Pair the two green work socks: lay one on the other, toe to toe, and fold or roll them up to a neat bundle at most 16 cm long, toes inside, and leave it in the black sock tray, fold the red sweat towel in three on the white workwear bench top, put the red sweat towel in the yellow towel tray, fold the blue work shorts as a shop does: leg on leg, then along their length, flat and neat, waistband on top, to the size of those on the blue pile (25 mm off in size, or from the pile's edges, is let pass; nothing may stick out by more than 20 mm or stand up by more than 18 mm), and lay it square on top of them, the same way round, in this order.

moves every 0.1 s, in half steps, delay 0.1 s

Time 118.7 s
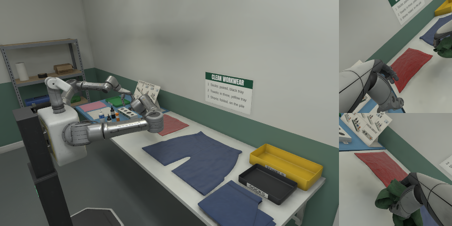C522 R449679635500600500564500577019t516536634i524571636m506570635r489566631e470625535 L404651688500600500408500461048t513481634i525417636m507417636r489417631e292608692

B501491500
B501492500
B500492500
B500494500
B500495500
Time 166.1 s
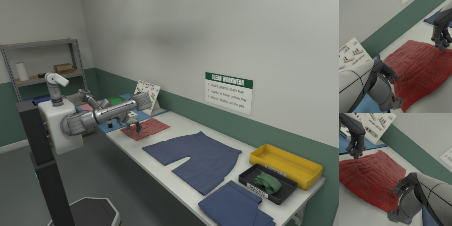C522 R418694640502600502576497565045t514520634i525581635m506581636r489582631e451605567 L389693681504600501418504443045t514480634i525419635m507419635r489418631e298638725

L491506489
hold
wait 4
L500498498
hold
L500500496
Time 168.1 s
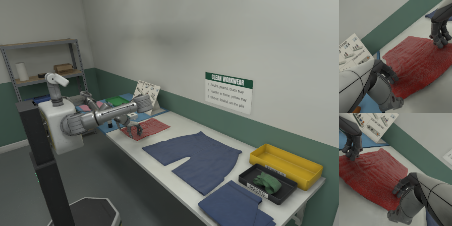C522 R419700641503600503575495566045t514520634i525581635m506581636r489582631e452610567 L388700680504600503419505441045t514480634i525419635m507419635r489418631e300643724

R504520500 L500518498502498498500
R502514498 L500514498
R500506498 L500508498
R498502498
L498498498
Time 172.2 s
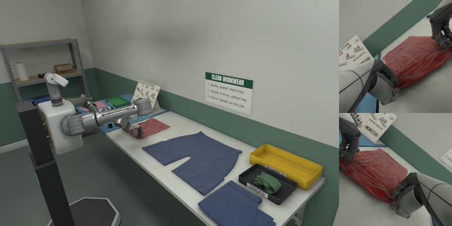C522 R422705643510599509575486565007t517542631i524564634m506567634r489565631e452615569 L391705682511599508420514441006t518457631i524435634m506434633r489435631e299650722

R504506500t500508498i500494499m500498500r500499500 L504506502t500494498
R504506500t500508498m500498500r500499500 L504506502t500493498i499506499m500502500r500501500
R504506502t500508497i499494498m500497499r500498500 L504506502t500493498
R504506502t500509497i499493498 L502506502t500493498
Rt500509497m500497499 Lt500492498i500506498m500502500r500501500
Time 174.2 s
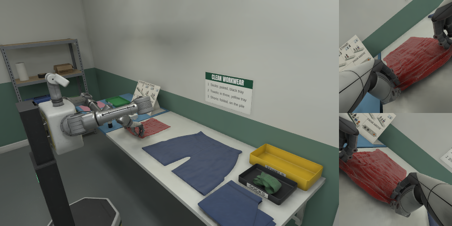C522 R425700645506600506576491565004t518543632i525562634m507565635r489561632e452610567 L394700685507600505420508441005t518457632i525437635m507436634r489439631e301644724

R521476513491500511500t500510497m500496499 L519476515491500511500t500490496m500504499
R523478516489500511500t500510497i498492498 L523478518491500513500t500490496r500501500
R525478518489500513500t500510496m500495498 L527478518491500513500t500489496i499508497e524460502
R527480520489500513500t500511496r500499500 L527478522489500513500t500489496r500501500
R529482522489500515500t501512495i499491497m499495498r500498500 L529480522489500515500t501489496
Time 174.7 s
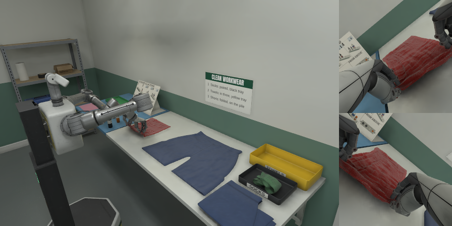C522 R431694649496600496576505565004t517543633i524562635m507564635r489560632e452605565 L399695689495600497420494441004t517457632i525437635m507436634r489440632e306634724

R529486522487500515500t501512496 L529484522489500517500t501489496
R530488524487500517500t501512496 L529490522489500517500t501489496
R529494522487500517500t501513496 L529494522487500515500t501489496
R529500522487500517500t501513495m500495499 L529498522487500515500t501489496
R529506522487500515500t501513495 L529504522489500517500t501489496
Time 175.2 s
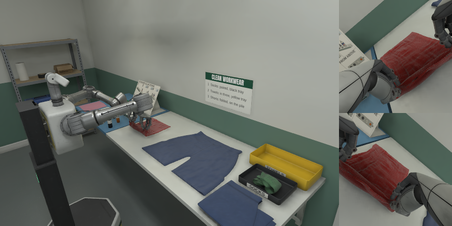C522 R438692655482597484574524563004t517543633i525561635m506564635r489558632e451608568 L406692695481597485422476443004t517457632i525438635m507437634r489440632e314629723

R529510522487500517500t501513495 L529508522489500519500t501489496
R529512520485500517500t501514495i499491497m500495498r500499500 L529510522487500519500t501489496
R527514520485500517500t501514495 L527512520487500517500t501489496
R525514520487500517500t501514495 L525514518487500517500t501489496
R523518518487500517500t501515494 L523516518487500517500t501489496
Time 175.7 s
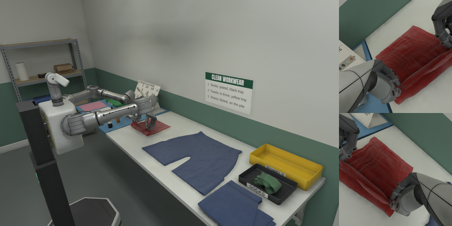C522 R445694661467590471568544558003t517542634i525560635m506563635r489557632e449617576 L413695701465590474428456447003t517457632i525438635m507437634r489440632e325629719

R521522515487500515500t501515494 L521520517489500517500t501489496
R517526513487500513500t501515494 L519524515489500515500t501489496r500501500
R515526511489500513500t501515494 L515524511491500513500t501489496
R510520507491500509500t501515494 L510520507493500510500t501489496
R506514502494500506500t501515494 L506514502495500508500t501489496m499504499
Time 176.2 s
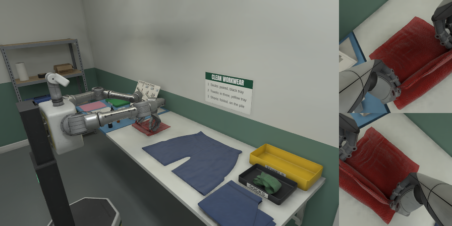C522 R450700664455580462561559552003t517542634i525559635m506562635r489557632e444626586 L418700704452580464435440453003t517457632i525438634m507437634r489441632e336633713

R502506500t501515494 L502506500t501489496
Rt501515494 Lt501488496i499507498
Rt501515495 Lt501488496
Rt501515495 Lt501488496
Rt501515494 Lt501488496i498508498r500501500
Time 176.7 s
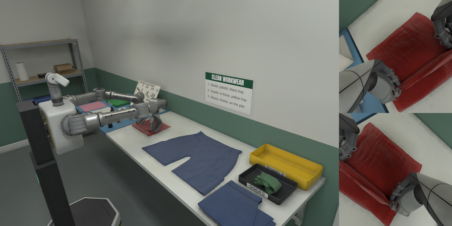C522 R450702665454579460560561551003t517542634i525559635m506562635r489557632e443627588 L418702705450579463437438453003t517457633i525439635m506438635r489441632e338633712

Rt501515494 Lt501487495i498508497
R498498498502500498500t501515494 L498498498502500498500t501487495m500504498
R498498498504500494500t501515494 L498498500504500494500t501487495i499508497m500504499
R498498498509500491500t501515494 L498498500509500489500t501487495
R496496498513500489500t501514496i499493498 L498496498511500485500t501489496i499507498e483498511
R498496496515500487500t500507498i499497499m500497500r500502500 L498496496513500483500t500491497i499506498m500503499
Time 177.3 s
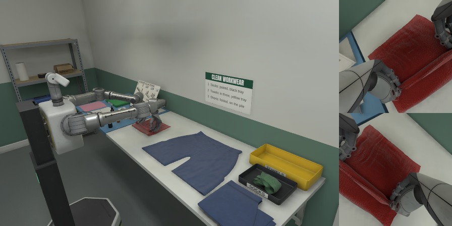C522 R450702665458584464564555554003t517542634i525559635m506562635r489557632e445625584 L419702705456584468432445450003t517457633i525439635m506438635r489442632e334633715

R500496498515500485500t499498500i500503500m500501500r500507500 L500494498513498483500t500492497i499505498m500502499
R500496498515500483500t499495500i500504500m500501500r500508500 L500496498513500481500t500498499i500502499m500500499r500497500
R498496500515500483500t499495500i500504500m500502500 L500496500513500481500t499505501i500497500m500497500r500493500
R500496498515500483500t499493500i500505500m500503500r500504500 L500498500513500481500t499508501i500495500m500496500r500491500
R500496500515500483500t499496500m500503500r500503500 L502496502513500481500t499508502
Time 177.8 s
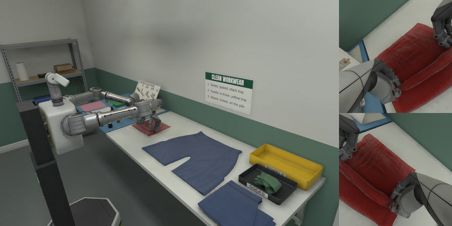C522 R451702666471593476570537561013t516536634i525565635m506565635r489565632e449620578 L420701706471593478425464445010t517461634i525436635m506435635r489436631e327633718

R502496500515500483500t499496500i500504500m500504500r500504500 L502498500513500483500t499507501i500495501m500496501r500495500
R502496500513500483500m500504500r500504500 L500498500513500483500t499503500i500498500m500497500
R502496500513500485500t499497500i500503500m500504500r500504500 L500498500511500485500t499504499i500496500m500496500r500496500e486506505
R500496500511500489500i500503500 L500496500509500487500t500501500i500499500m500498500r500498500
R500498500507500492500 L500496500507500490500t500502500i500497500m500497500r500497500
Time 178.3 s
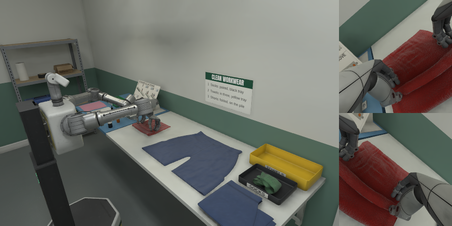C522 R452701667485598488574520564023t515531634i525570635m506570635r489571632e450616575 L421701707484598489421481442022t515469634i525430635m506430635r489429631e322635720

R500498498504502494500 L500498500r500499500
Lt500501500m500499500
R500498498500500500500
hold
hold
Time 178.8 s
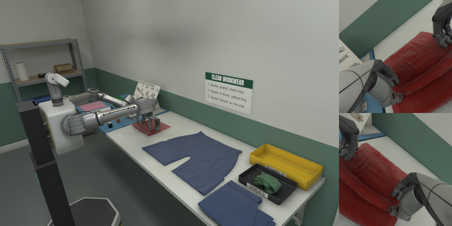C522 R453701667486598489575517564024t515531634i525571635m506571635r489571632e450616574 L421701707486599490421483442025t515470634i525429635m506429635r489428631e321635720

hold
R498498496502500496500 L498498498502500496500
R498498496504500494500 L498498496504500494500
R496498498509500491500e498488502 L496498496509500489500
R496498498513500485500t500499500m500501500r500501500 L496498496511498485500t500501500r500499500
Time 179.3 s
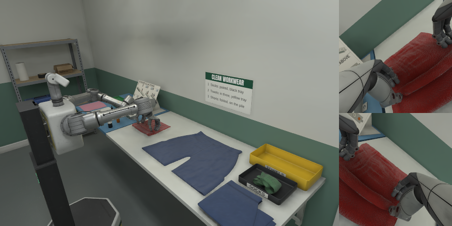C522 R453701667490599492575513564024t515530634i525571635m506571635r489571632e450614574 L421701707490599493420488441025t515470634i525429635m506429635r489428631e319636721

R496498496515500481500 L496500498513500481500
R498498496515500481500 L498500498513500481500
R500500498513500483500 L500500500513500483500
R500500500511500487500t500499500i500501500 L500500500511500487500i500499500m500499500
R502500502509500491500 L504500502509500489500t500501500
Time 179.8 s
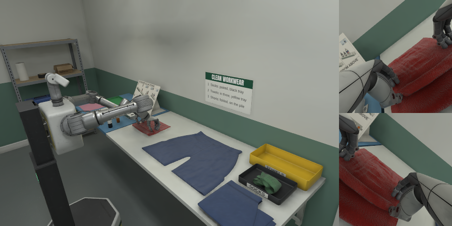C522 R453701667505600504576493565026t515529634i525571635m506572635r489572632e450611573 L422701707505600504420507441026t515471634i525428635m506429635r489427632e314642721

R508500505507500492500m500501500r500501500 L506500504507500490500r500499500
R511500509505500492500 L512500507505500492500
R517500513505500492500t500499500i500501500 L515500511504500494500t500501500m500499500
R519500513504500494500 L519502515504500494500e514504495
R521500513504500496500t500499501m500501500r500501500 L521500515i500499500
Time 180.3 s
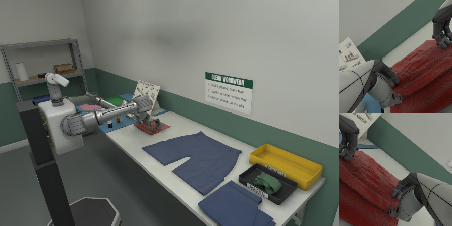C522 R457702670511599509575486564029t515528634i525573635m506573635r489573632e449612575 L425702710512599509421515441029t515472634i525428635m506427635r489426632e315644721

R519500513504500496500t500499501 L519498515502500496500
R517500513i500501500 L519498513502500496500t500501500r500499500
R517500513502500496500 L517500513504500496500
R517500513502500496500 L517498511504500496500m500499500
R517500511504500496500 L517498513502500496500
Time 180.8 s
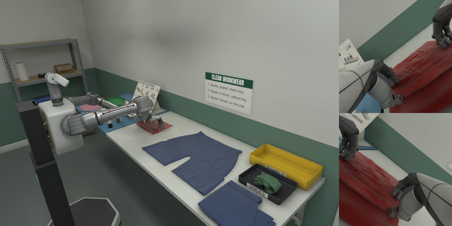C522 R462702674514598511575482564031t515527635i525574635m506574635r489574632e449614576 L430702714514598511421518441030t515473634i525427635m506427635r489426632e317645720

R517498511m500501500r500501500 L517498513502500496500i500499500
R517498511502500498500 L515498511
R513498509 L513498509
R510500507t500499499 L510498507
L506498504
